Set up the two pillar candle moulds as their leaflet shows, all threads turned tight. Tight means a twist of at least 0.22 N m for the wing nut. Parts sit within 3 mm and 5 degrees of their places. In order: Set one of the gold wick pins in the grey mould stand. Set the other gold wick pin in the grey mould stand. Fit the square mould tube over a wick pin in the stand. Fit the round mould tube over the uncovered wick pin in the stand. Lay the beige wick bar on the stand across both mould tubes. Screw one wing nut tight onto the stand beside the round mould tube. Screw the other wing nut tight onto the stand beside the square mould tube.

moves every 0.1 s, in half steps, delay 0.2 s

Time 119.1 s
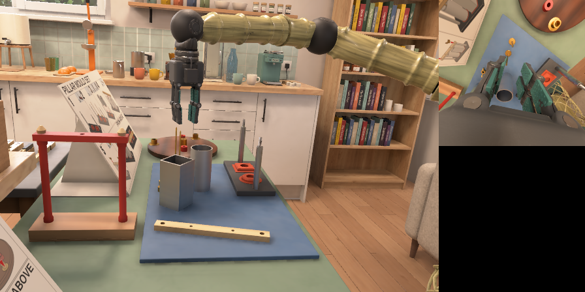C516 R477550485501600500592499540032e581490545

hold
R501498497501500502500
R501498497
hold
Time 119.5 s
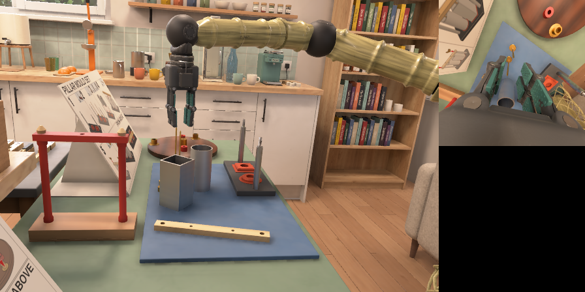C516 R476552486501600500592499540032e581491545

R500500500
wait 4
R499508498500500500488
R498520497
R497534495
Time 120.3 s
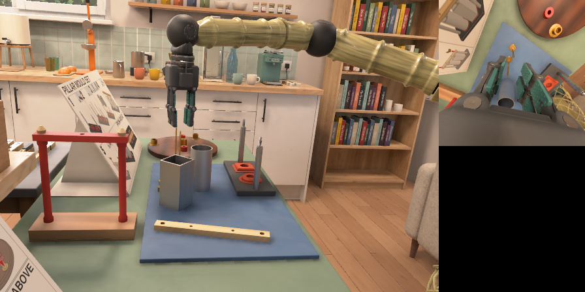C516 R476552486500600500592500540032e581491545

R497540495500502500500
R498532497
R498520497
R499508498
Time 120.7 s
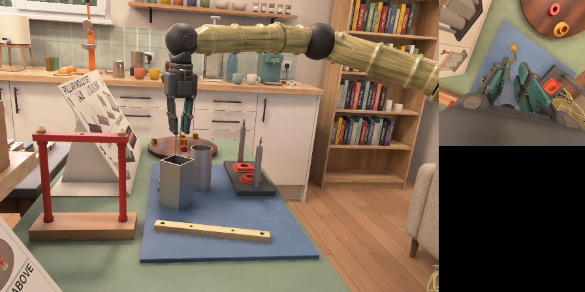C516 R475559485501600500592499539020e580494544

hold
R500500500500500500480
hold
hold
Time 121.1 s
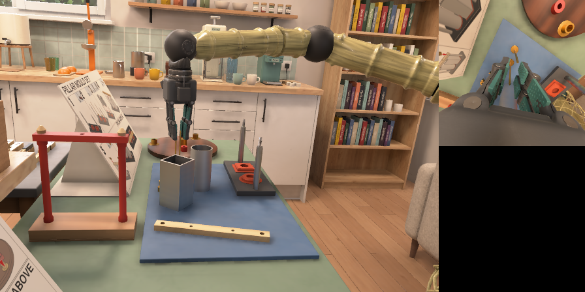C516 R475561485500600500592500539020e579495544

hold
hold
hold
R504484500
R513468502
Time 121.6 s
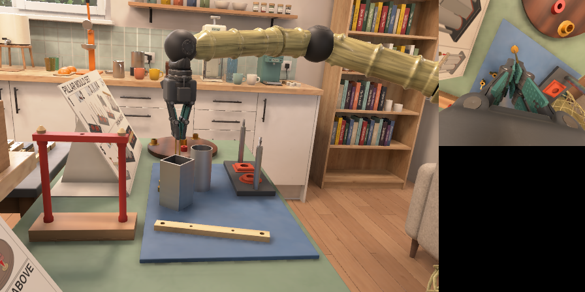C516 R475561485500600500592500539003e579495544

R544454505500504500500
R581454510500510500500
R607464516500516500500e561468585
R620476518499522498500e565476587
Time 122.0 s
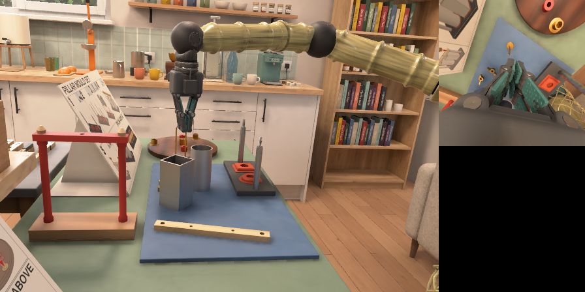C516 R484554486500600501593500536003e585489552

R623486516498522497500
R621490515498522497500
R606496514499518498500
R586504511501514497500
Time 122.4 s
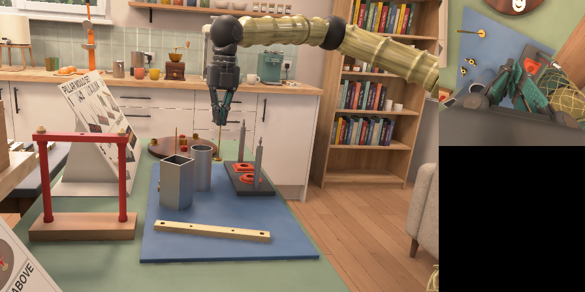C516 R509550490499600500598501521003e600484570

R557512507
R529516502
R510512501499502498500
hold
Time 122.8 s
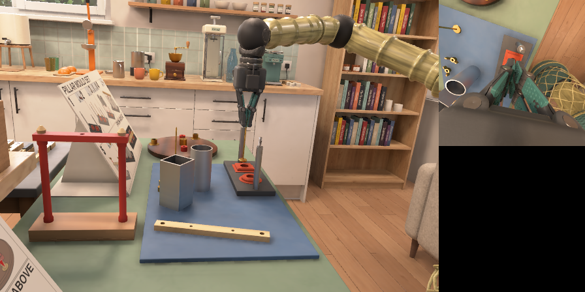C516 R523552491500600500599500515003e607483577

R502500499
hold
hold
hold
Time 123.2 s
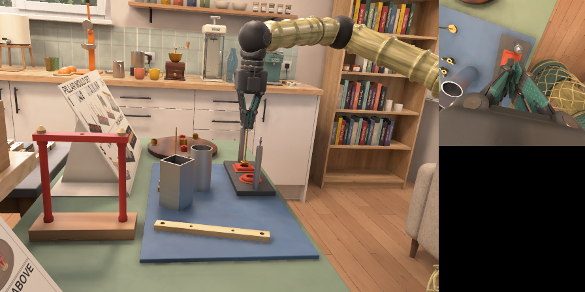C516 R523552492500600500599500514003e607483577

hold
R500502500
R500506500
R500510500
R500514500
R502516499
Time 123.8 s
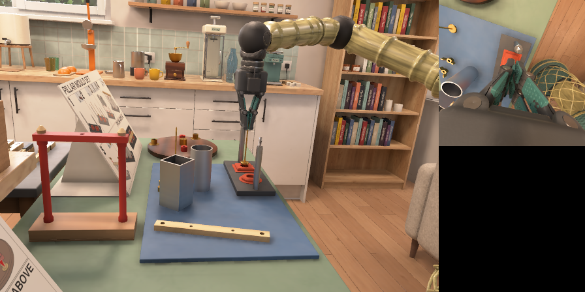C516 R523553492500600500599500514003e607484577

R502514499
hold
hold
R500500500500500500520
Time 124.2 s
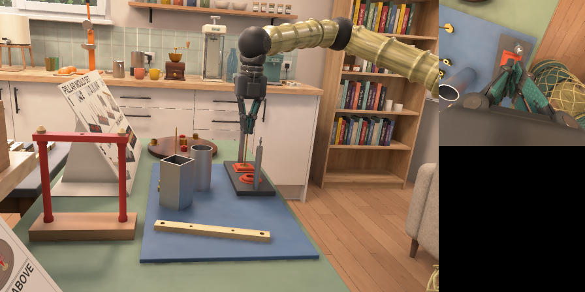C516 R523556492500600500599500514003e607485577

hold
hold
hold
hold
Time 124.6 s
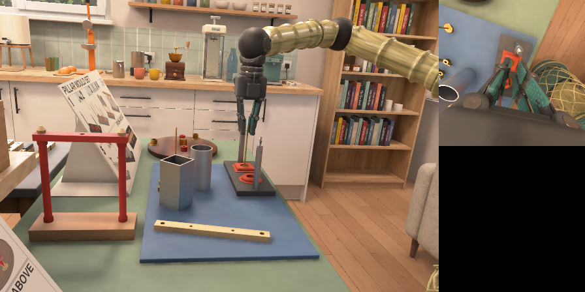C516 R523556492500600500599500514026e607485578

hold
R499484498
R497464499
R486436499
R466420501500500500506
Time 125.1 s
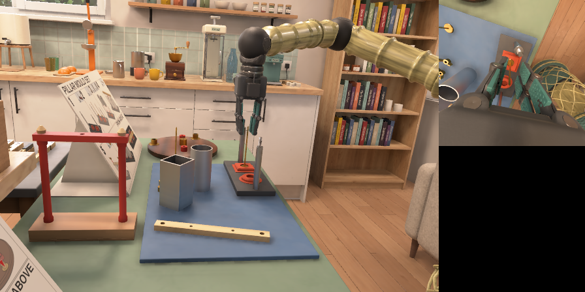C516 R523554492500600500599500514026e607483577

R430432502e471484461
R398460506e451498445
R380492507e438510434
R374510508e432520428
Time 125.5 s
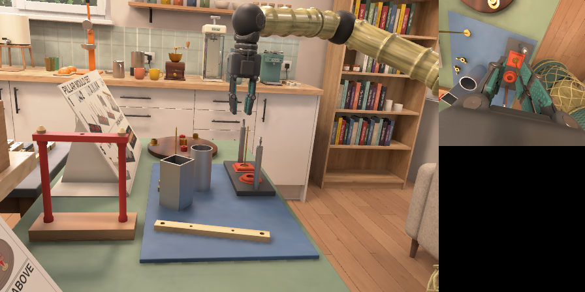C516 R512540492500600500599500514032e602480570

R378524507503500501500
R382532506
R400542505
R423544506
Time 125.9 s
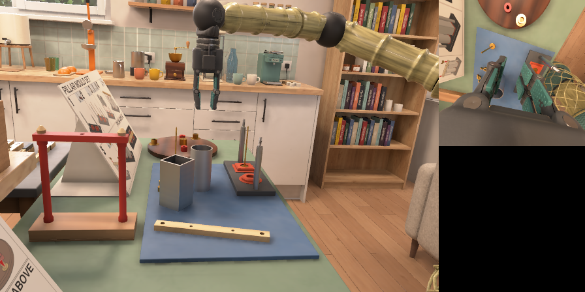C516 R486542494502600500599498514032e587485553

R456538504
R484530500
R497518499
hold
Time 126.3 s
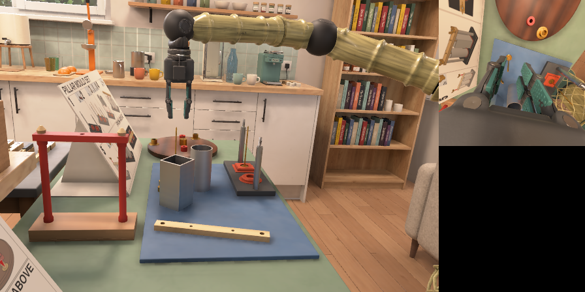C516 R472550495502600500599498514032e581491545

hold
hold
hold
R502510499500498500488
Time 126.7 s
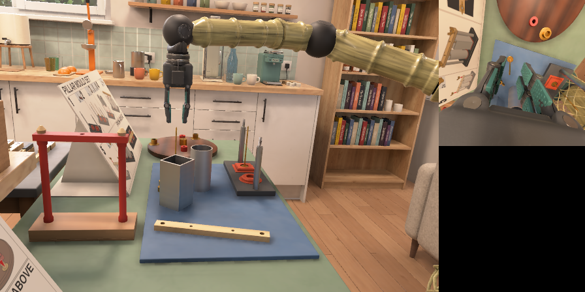C516 R472552495501600500599499514032e581491546

R501522497
R499534498
R497540499
R500532500498500501500
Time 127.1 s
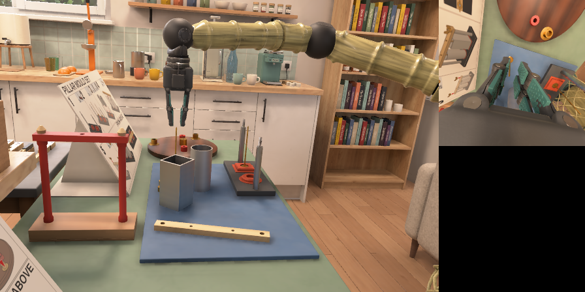C516 R472556495501600500599499515020e581493546

R502520499
R502508499
hold
R499500498500500500480
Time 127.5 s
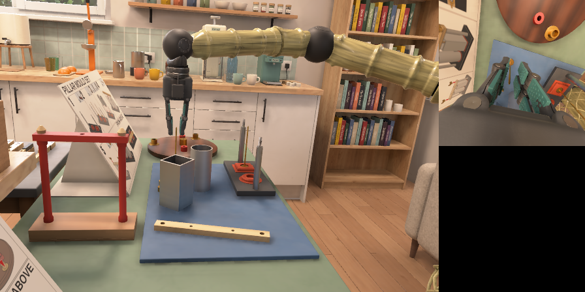C516 R472561495500600500599500515020e581496547

R500500500
hold
hold
hold
hold
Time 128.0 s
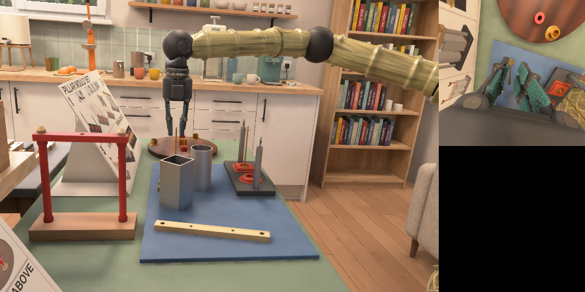C516 R472561495500600500599500515010e580496547

hold
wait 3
R502484499
R509466495
R536454482
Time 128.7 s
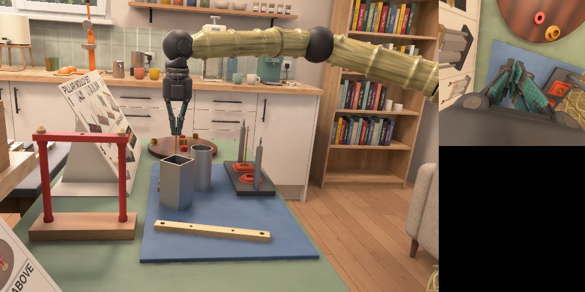C516 R472561495500600500599500515003e581495547

R568454469
R592466460
R606480452
R612490446
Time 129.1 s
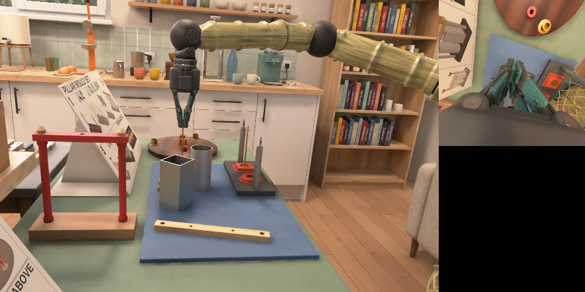C516 R482552491499600500599501515003e587488554

R612490446
R613490448
R610492450
R595498456e522490522
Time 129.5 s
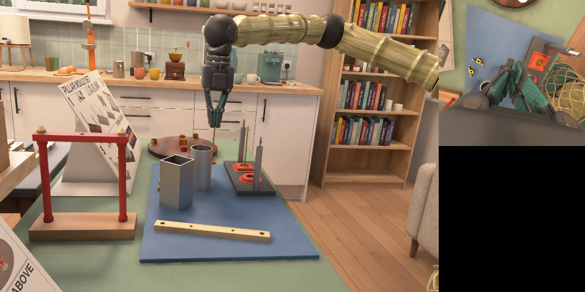C516 R505550480499600500599501515003e595482562

R576504464
R547514478
R524516489
R509512495
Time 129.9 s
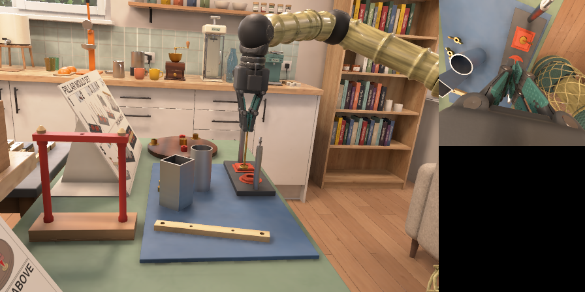C516 R524550471500600500599500515003e598480566

hold
hold
hold
hold
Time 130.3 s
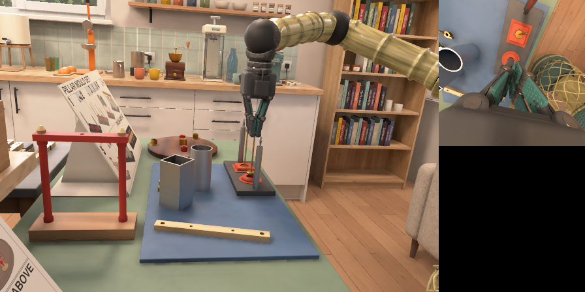C516 R526552471500600500599500515003e598481566

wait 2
R500502500
R500506500
R500512500
R500514500
R500514500
R500514500
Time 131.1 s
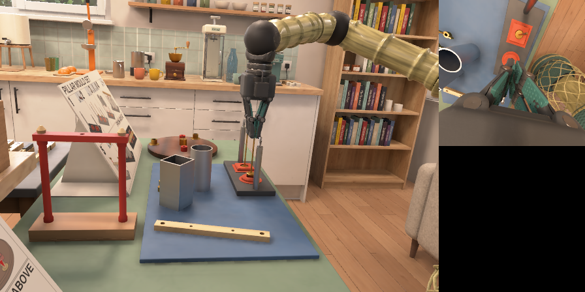C516 R526554471500600500599500515003e598482566

hold
hold
hold
R502500499500500500520
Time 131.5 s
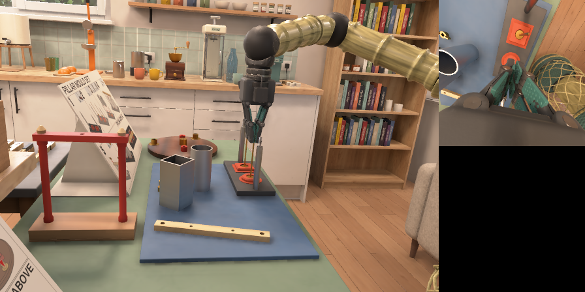C516 R526556471500600500599500515003e598482566

hold
hold
hold
hold
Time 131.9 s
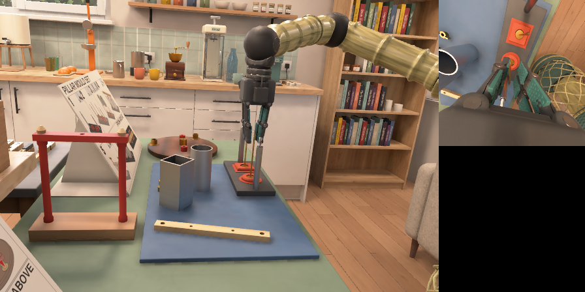C516 R526556471500600500599500515026e598482566

hold
R500484500
R499466498
R494442494
R486434487501502502540
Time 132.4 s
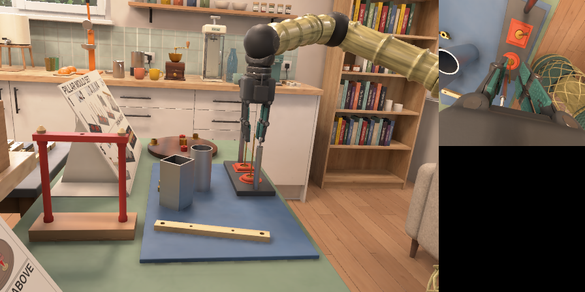C516 R526553471500600500599500515026e598481566

R465452469500508500540
R443484452502516499540
R422510434502530499540
R411520423500544500500
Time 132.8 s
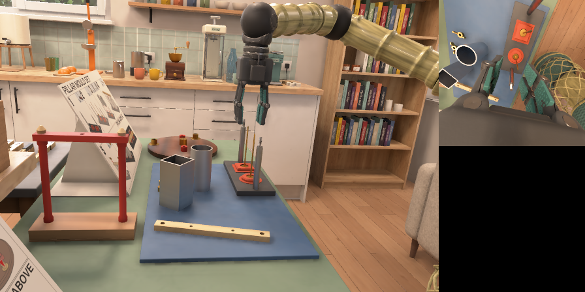C516 R519543465500600500600500509067e594476558

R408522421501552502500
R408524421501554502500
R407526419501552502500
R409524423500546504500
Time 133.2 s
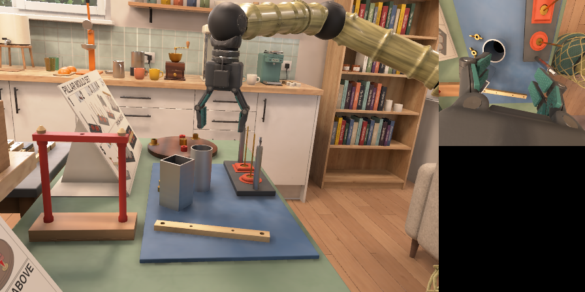C516 R499548449502600500596498474085e581478535

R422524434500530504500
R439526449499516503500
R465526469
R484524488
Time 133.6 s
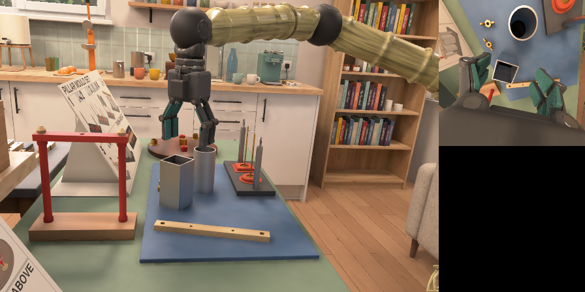C516 R482553435502600500587499451085e572484513

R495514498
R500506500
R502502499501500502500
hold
